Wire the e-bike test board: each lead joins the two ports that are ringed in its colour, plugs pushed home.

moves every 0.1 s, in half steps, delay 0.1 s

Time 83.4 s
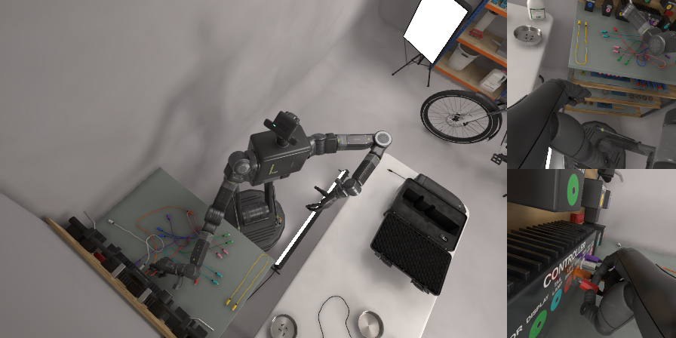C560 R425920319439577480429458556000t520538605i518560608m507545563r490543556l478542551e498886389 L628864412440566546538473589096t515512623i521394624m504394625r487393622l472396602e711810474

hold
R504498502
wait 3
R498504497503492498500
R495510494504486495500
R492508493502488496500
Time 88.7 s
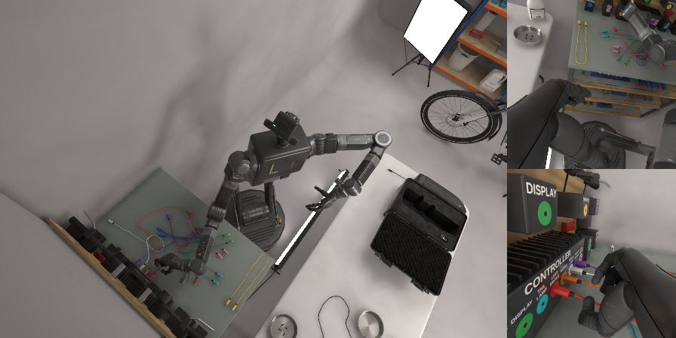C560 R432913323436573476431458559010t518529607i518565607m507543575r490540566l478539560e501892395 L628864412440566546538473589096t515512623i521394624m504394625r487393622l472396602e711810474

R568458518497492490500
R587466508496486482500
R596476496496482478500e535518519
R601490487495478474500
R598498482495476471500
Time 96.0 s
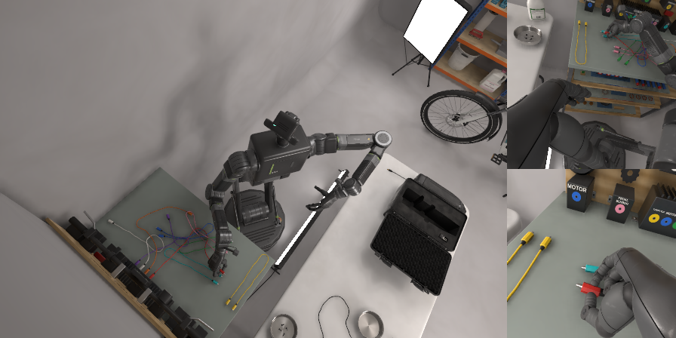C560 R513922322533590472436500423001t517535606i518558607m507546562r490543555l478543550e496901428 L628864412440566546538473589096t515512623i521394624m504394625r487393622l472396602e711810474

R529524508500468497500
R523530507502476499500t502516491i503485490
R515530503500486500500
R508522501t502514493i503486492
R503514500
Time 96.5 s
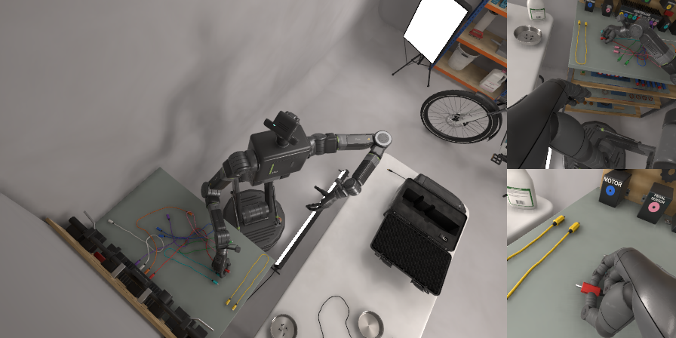C560 R519928324539590480454500411001t517535605i519558607m507546562r490543555l478543550e491899430 L628864412440566546538473589096t515512623i521394624m504394625r487393622l472396602e711810474

hold
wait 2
Rt501507496i501493496
Rt500501500i500499500
Rt500499500i500501500
Rt500498500i500501500
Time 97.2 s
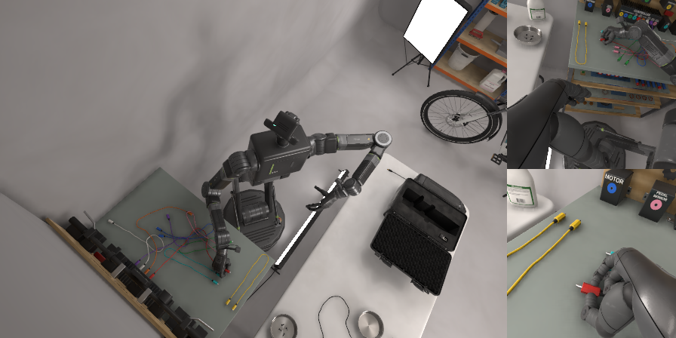C560 R520929324539590480454500411002t517535606i518558608m507546562r490543555l478543550e491899431 L628864412440566546538473589096t515512623i521394624m504394625r487393622l472396602e711810474

Rt500498499i500501499
Rt500497500i500503499m500500501
Rt500492501i499508499m500499505r500499502l501498502
Rt500494501i499507500m500498507r500498506l501498505
Rt500497500m500498507r500498504l501498506
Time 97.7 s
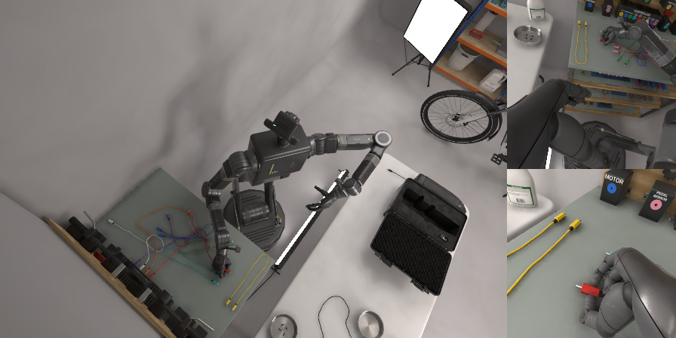C560 R520929324539590480454500411009t517530606i518563607m507545564r490543556l478542551e491899431 L628864412440566546538473589096t515512623i521394624m504394625r487393622l472396602e711810474

Ri500501501m499500506r500499507l500499505
R500494500m499500505r500499505l500500503
R500486500r500499505l500500502
R495474504r500500502
R490466510
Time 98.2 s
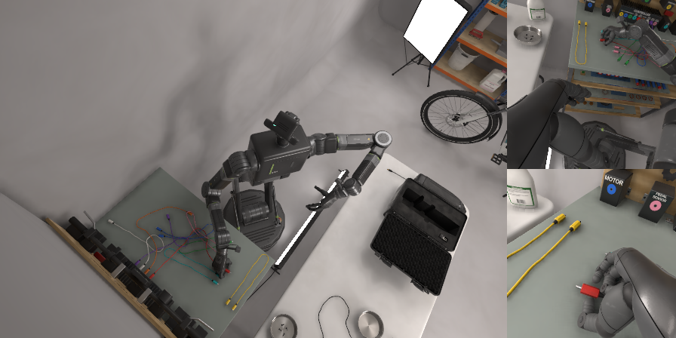C560 R520928324539590480454500411014t517527606i517567608m506543574r490540565l478540558e491899431 L628864412440566546538473589096t515512623i521394624m504394625r487393622l472396602e711810474

R482458522l500499501
R472456532
R475464530
R485480517l501500501e480488513
R496494505
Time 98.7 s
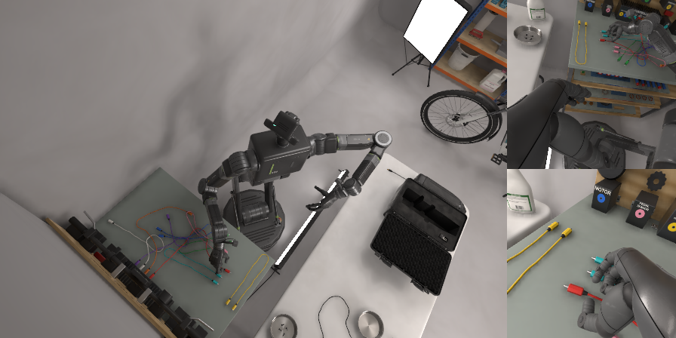C560 R515919330539590480454500411014t517527606i517567608m506543574r490540566l478539559e486897435 L628864412440566546538473589096t515512623i521394624m504394625r487393622l472396602e711810474

hold
hold
hold
hold
R497500500 B500500501
R494500502500502500500 B500500503
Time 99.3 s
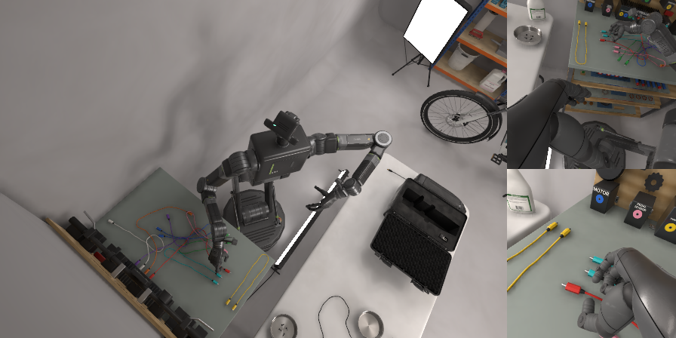C560 R514918331539590480454500411014t517527606i517567608m506543574r490541566l479539560e484896435 L628864412440566546538473589096t515512623i521394624m504394625r487393622l472396602e711810474

R488498504500504500500 B500500506
R483498511500504500500 B500500510
R477500513500506500500 B500500513
R474500515500506500500 B500500516
R470500517500508500500 B500499518
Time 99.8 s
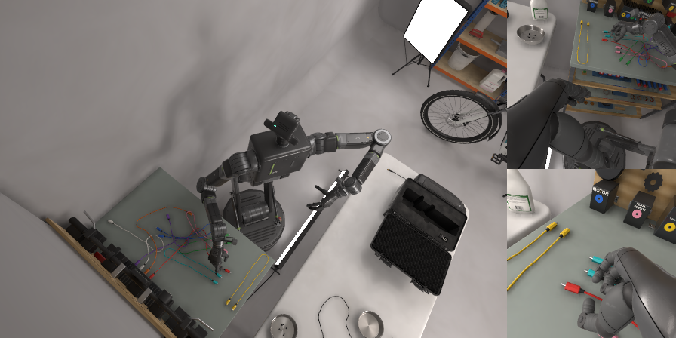C560 R514918331539590480453500412014t517527606i517567608m506543574r490541566l479539560e484895436 L629864414439566544536473590096t515512623i521394624m504394625r487393622l472396602e711810478

R464498518500508500500 B500499520
R460500520500508500500 B500499522
R460498520500510500500 B501500523
R462498522500510500500 B501500523
R462500522501510502500 B500500523
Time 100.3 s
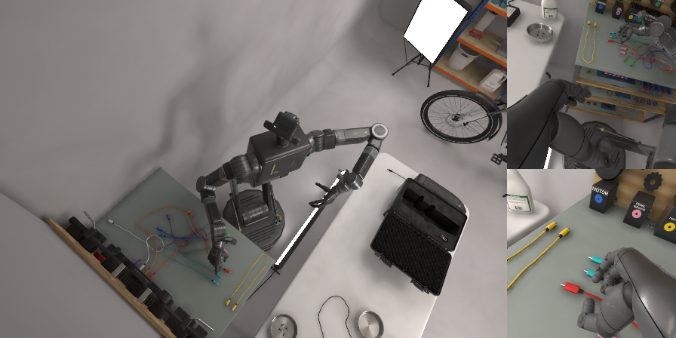C560 R514918331539590479453500412014t517527606i517567608m506543574r490541566l479539560e484894436 L632864418436566539529473592096t515512623i521394624m504394625r487393622l472396602e709810487

R461500521501508502500 B500499523
R463500519500508500500 B500499522
R465500520500508500500 B500500520
R470500516500508500500 B500500518
R475498513500506500500 B500500516
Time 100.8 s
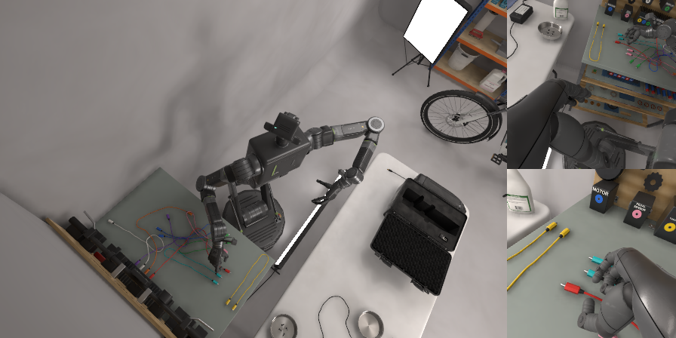C560 R514918331539590480453500411014t517527606i517567608m506543574r490541566l479539560e484892436 L635864422433566534522473594096t515512623i521394624m504394625r487393622l472396602e706810497

R479500511500506500500 B500500513
R484500508 B500500510
R491500504 B500499506
R496500500502502499500
hold
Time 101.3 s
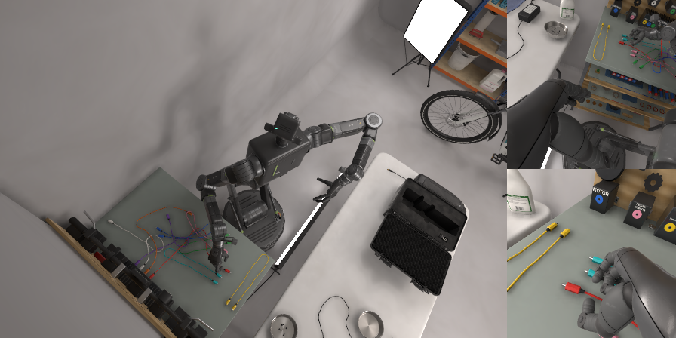C560 R514918331539590480454500411014t517527606i517567608m506543574r490541566l479539560e484891436 L636864425432566531518474595096t515512623i521394624m504394625r487393622l472396602e704810503

hold
hold
R495482494501496497500t500501501i500498500
R486466484504492494500t500502500i500497499
R466462465507486490500t501509497i501491496m500500498r500500498l500500498
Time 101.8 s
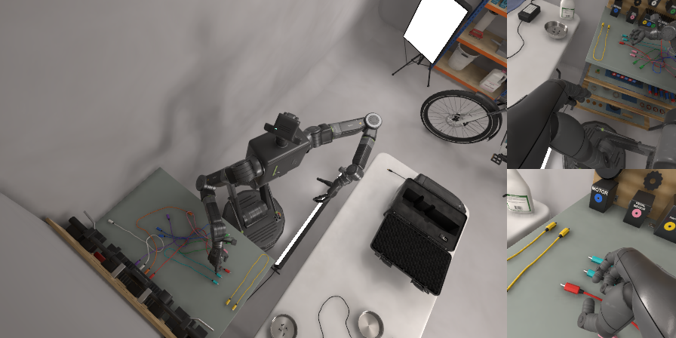C560 R514917330540589480454501411013t517527606i517567608m506543574r490541566l479539560e483891436 L636864425432566531518474595096t515512623i521394624m504394625r487393622l472396602e704810503

R450470450509482487500t500502499i500498499m501500500r500499500l500500499
R442486441509480487500t501507497i501493497m500500499r500500499l500500498
R445504444509482487500t500497502i499503502m500500502r500500501l500500501
R455518455507486490500
R468526469506490493500
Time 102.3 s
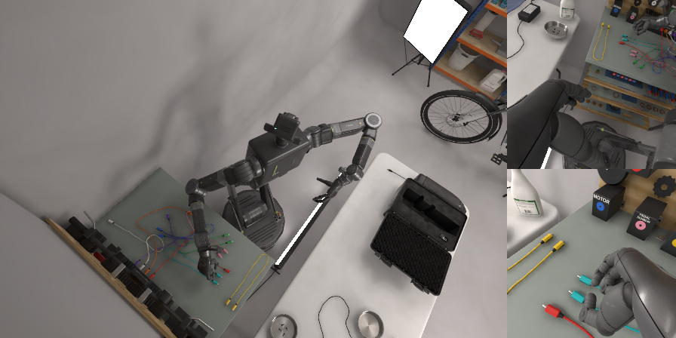C560 R502912320551586494468512406003t518534604i518560605m506543573r490540565l479539558e471881422 L636864424432566531517473595096t515512623i521394624m504394625r487393622l472396602e704810503

R484528485503494496500
R497522493
R501512497500498500500
hold
hold
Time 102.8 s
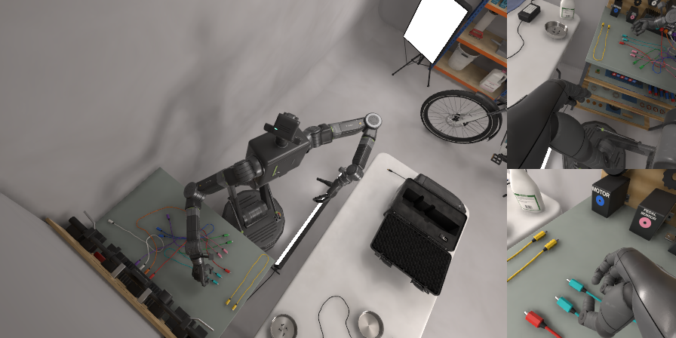C560 R498918315555584499474516405009t518530607i518564608m506543575r490540566l479539559e470880417 L636864424432566531517473595096t515512623i521394624m504394625r487393622l472396602e704810503

hold
hold
R503500501
R504500500
hold
R504498498
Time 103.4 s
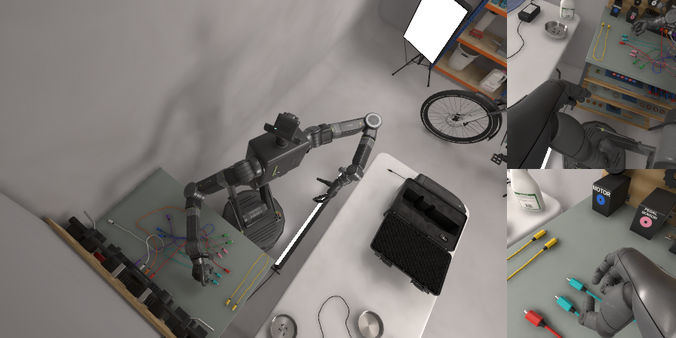C560 R498918315554584499474516405009t518530607i518564608m506543574r490540566l479539559e470880417 L636864424432566531518473595096t515512623i521394624m504394625r487393622l472396602e704810503

hold
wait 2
R511506490
R520514482
R527526477500502500500
R527534477
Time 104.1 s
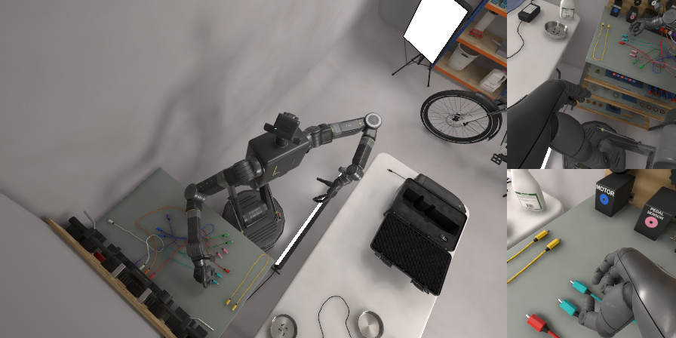C560 R500920313554584499474516405009t518530607i518564608m506543574r490540566l479539559e471881415 L636864425432566531518473595096t515512623i521394624m504394625r487393622l472396602e704810503

R523536483
R513534490
R505526497
R502518499
R502508499
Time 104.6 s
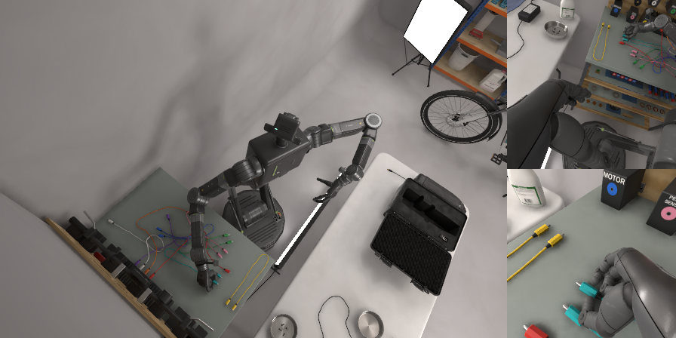C560 R504928310554584499473516405009t518530607i518564608m506543575r490540566l479539559e475884412 L636864424432566531518473595096t515512623i521394624m504394625r487393622l472396602e704810503

hold
hold
hold
Rt500505500i501495500
hold
hold
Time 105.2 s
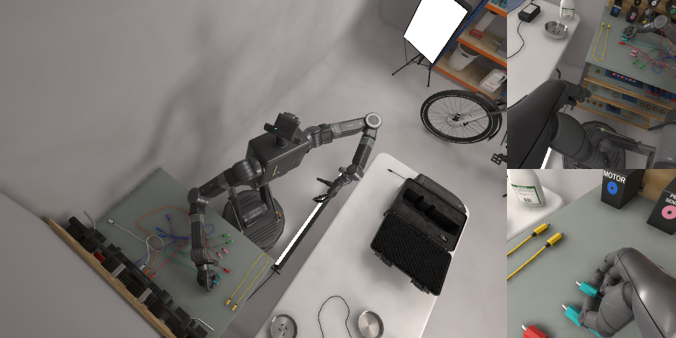C560 R504929310554584498473516405007t518531607i518562608m506543574r490540566l479539559e475884412 L636864425432566531518473595096t515512623i521394624m504394625r487393622l472396602e704810503

Ri500495500
Rt500502498i501495498m500500499
Rt501515491i503484490m500500497r500500498l500500498
Rt504526481i506476480r500500497
Rt504529479i506474478m500500497l501500497
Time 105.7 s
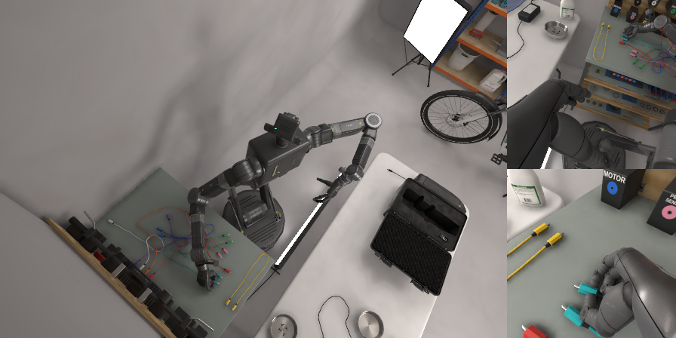C560 R504929310554584498473515405002t518534606i519558608m506543573r490540565l479539558e475884412 L636864424432566531518473595096t515512623i521394624m504394625r487393622l472396602e704810503

Rt504530477i506472476m500500497r500500497
Rt505530477m500500497r500500497l501501498
Ri507471476m500500497l501501498
Rm500500497r500500497l500500498
Ri507471475m500500497l500500498
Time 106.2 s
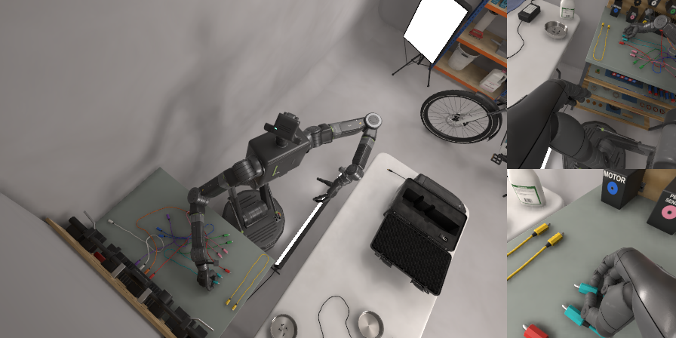C560 R504929310554584498473515405001t517536606i519560608m506543568r490540561l479540555e475884412 L636864425432566531518474595096t515512623i521394624m504394625r487393622l472396602e704810503

R500500500m500500497r500501497l500500498
R500484500
R498464501500504500500m500501498l500501498
R492442502496512500500t504526480i506473478m500501498r499501498
R486436507495520503500t504522484i506475482m500500497r499501497l500501498
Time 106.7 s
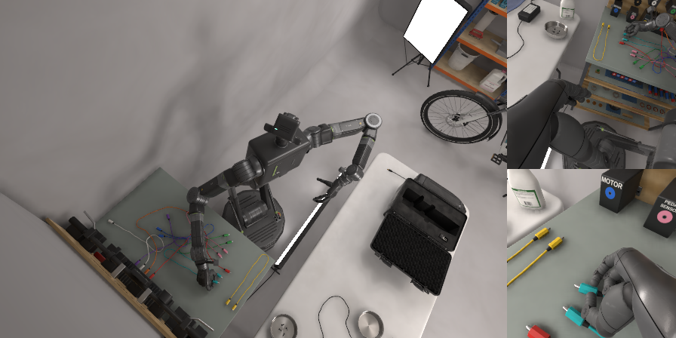C560 R504924310554584497471515405001t517536606i518560608m506544564r491541557l479541552e474883413 L636864424432566531518473595096t515512623i521394624m504394625r487393622l472396602e704810503

R481440511491532504500t503518488i504479486m500501497l500501498
R478448515487544506500t503514491i504483489r500501498
R470458516486554509500t503517489i504481487r500502500l500501499
R464464517485560511500t504520486i505479484m500501501
R457470518486564513500t504523484i506476482m500500501l500500501
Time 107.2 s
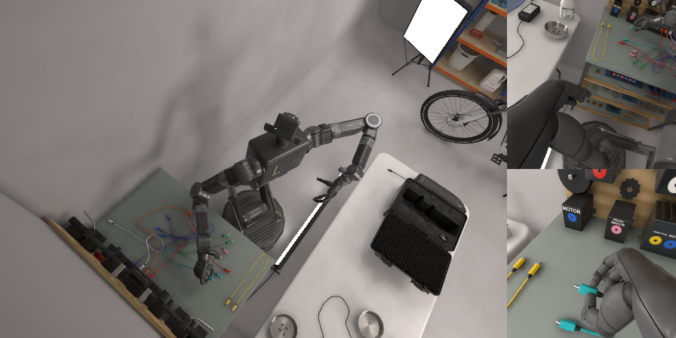C560 R496911313544585471439504421002t517535606i518559609m506545561r490543555l478542550e477887421 L636864425432566531518473595096t515512623i521394624m504394625r487393622l472396602e704810503

R456476519487566515500t504526481i506474478
R451482518490566516500t505528479i507472476m500500501
R449486517491566519500t506529477i508471474e563534488
R441492516494566520500t506530476i508470473e556526478
R439496515496564520500e549522468
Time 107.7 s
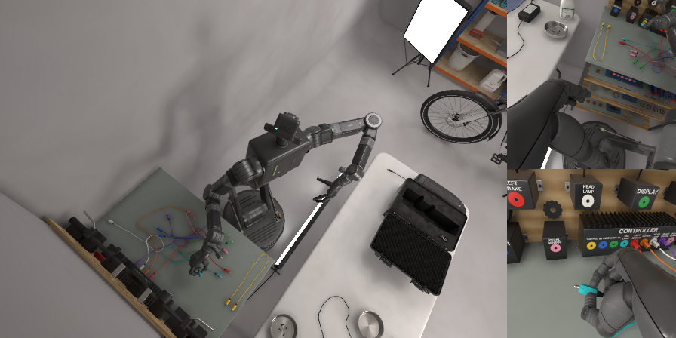C560 R482905317507584446406487467002t517535606i518559609m506545562r490544555l478542551e494898425 L636864425432566531518473595096t515512623i521394624m504394625r487393622l472396602e704810503

R434504515499566521500e544518457
R429508513501566522500e537510447
R421512510503566521500e528502436
R417518506507564519500e517494428
R414524500508560518500t504528478e507486420
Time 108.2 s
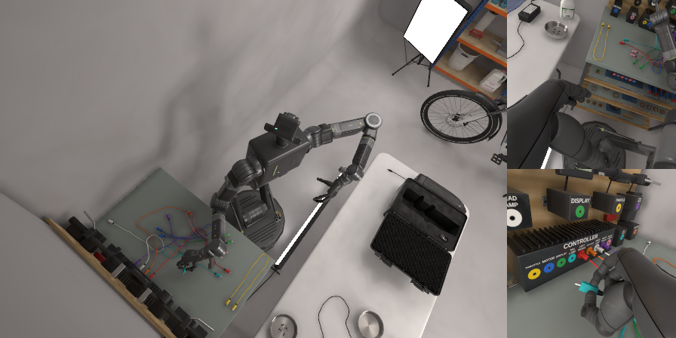C560 R462907321463581454407470523000t519537606i518560609m506546563r490544555l478542551e504902414 L636864425432566531518474595096t515512623i521394624m504394625r487393622l472396602e704810503

R415526493508554516500e499478417
R417530483506544513500
R422532479506534508500
R435530473504520505500
R447528472504510503500
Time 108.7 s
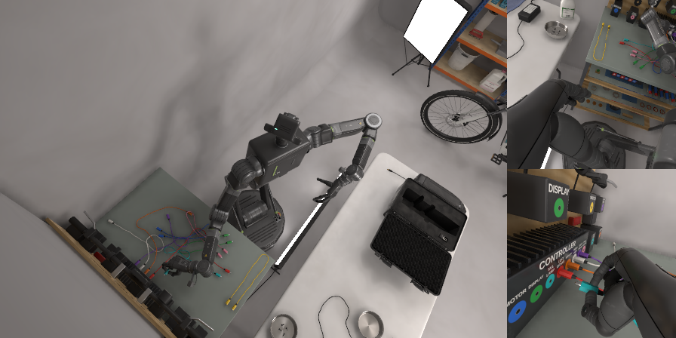C560 R440914319440577479427459554000t518538606i518560609m506546563r490544555l478542551e504896394 L636864424432566531517473595096t515512623i521394624m504394625r487393622l472396602e704810503

R464524475t505527479i509469471
R477516480500500500500
R490508487
Rt504524483i508471476m500500499
Rt503520487i507473480m500500498r500501498l500501499
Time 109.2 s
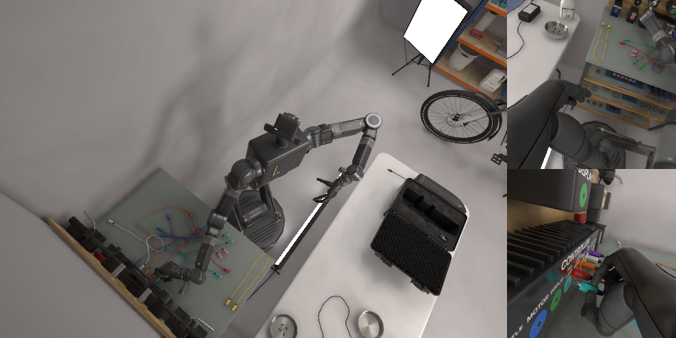C560 R432919313439577481429458556000t518538606i518560609m506546563r490544555l478542551e502890385 L636864424432566531517473595096t515512623i521394624m504394625r487393622l472396602e704810503

Rt502517490i505477483m500501497l500501498
Rt501513493i504480487m500500499l500501499
R501498502t501513493i504482488r499500500l501500500
R500500500
R499502498503500496500t501514492m500500502r500500501l501499501
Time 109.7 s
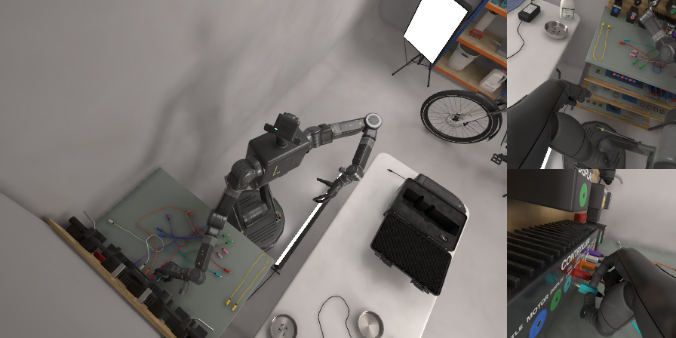C560 R432919314439577481429458556001t518535607i519558609m506546561r490544554l478543549e502890385 L636864424432566531518473595096t515512623i521394624m504394625r487393622l472396602e704810503

R497504495505500496500
R495502494
R495502494
R497498495
R497496495
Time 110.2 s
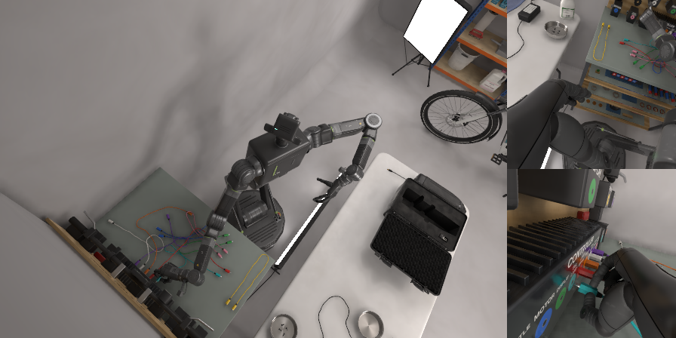C560 R431920312441579482428458555002t518535607i518557608m506546562r490544555l478542550e501889382 L636864424432566531518473595096t515512623i521394624m504394625r487393622l472396602e704810503

R496496495
R496498495
R497498495
R499498494500500500500t502515492m500499500r500499501l500500501
Rt502519489i505480485
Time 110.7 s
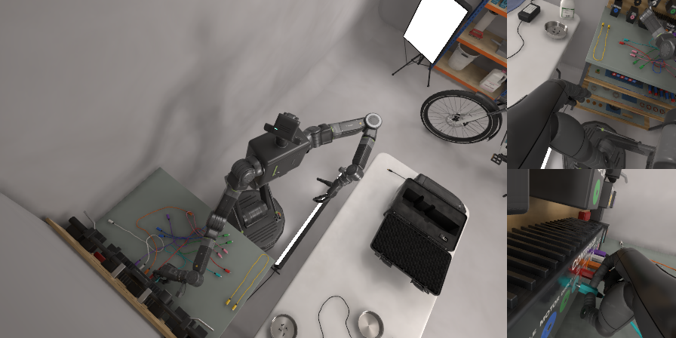C560 R430920311441579482428458555002t518535607i518558608m506546562r490544555l478542550e501887381 L636864424432566531518473595096t515512623i521394624m504394625r487393622l472396602e704810503

Rt503522487i506478482
Rt503525484i506475479
Rt504527481i507473476
Rt505530477i508471472
R501494493497500504500
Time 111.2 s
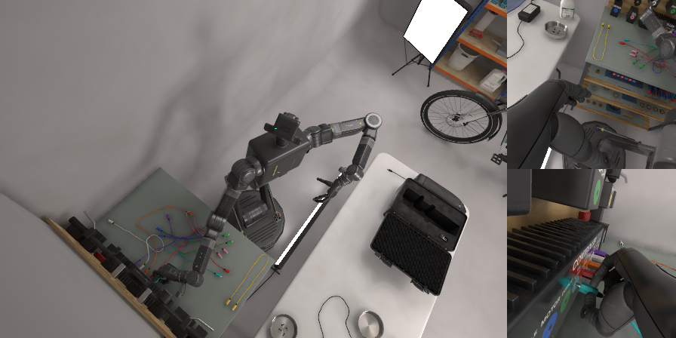C560 R430920311441579483428458555001t518535607i518558609m506545562r490543556l478542551e501887380 L636864424432566531518473595096t515512623i521394624m504394625r487393622l472396602e704810503

R502492490492502506500
R502490486488504508500i508470471
R498488481490504507500
R497488479494504505500t506527478
R496486478495504504500
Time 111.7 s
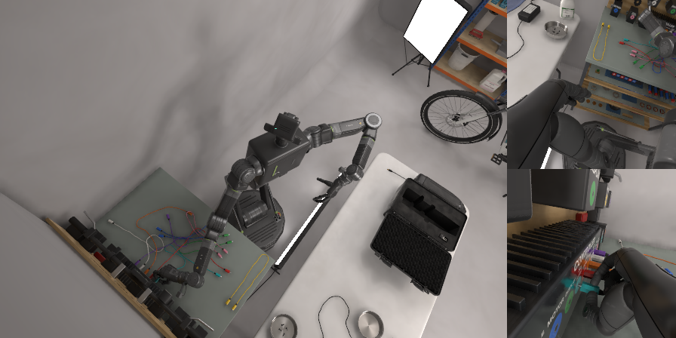C560 R430920310437575480432458560000t516538606i518561609m506545562r490543556l478542551e502886379 L636864425432566531518473595096t515512623i521394624m504394625r487393622l472396602e704810503

R494488478497504504500t507526480i509468470
R495488480497502504500
R498486481t506527477i508468473
R497486479
R498488481498500501500
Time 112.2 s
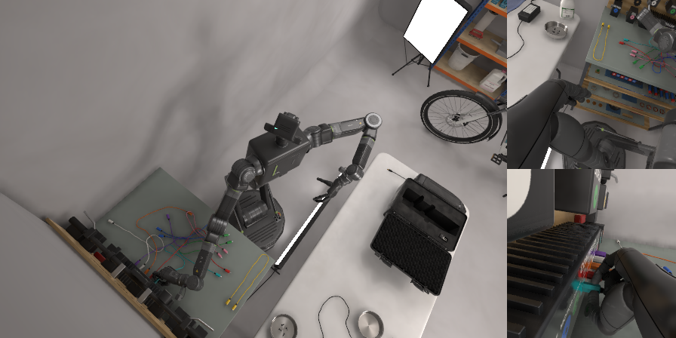C560 R429920308435574482434458563000t514540605i518563609m506545562r490543556l478542551e502883374 L636864425432566531518474595096t515512623i521394624m504394625r487393622l472396602e704810503

hold
hold
R499492494t508523481i508468476
R501496502t504511493i503483492
R502498504t500499500i500499500
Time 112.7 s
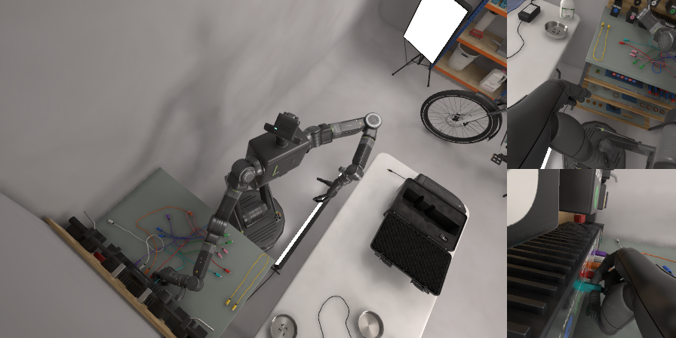C560 R429919308435574481435458563000t513541605i518563609m506545562r490543556l478542551e502882374 L636864425432566531518473595096t515512623i521394624m504394625r487393622l472396602e704810503

R504498503i500501500
R505500502t500499500i500503500
R506500504t500498500i500503500
R511496508t499496500i499504500
R516490515t501491502i499503499m500499505r500499502l501498502
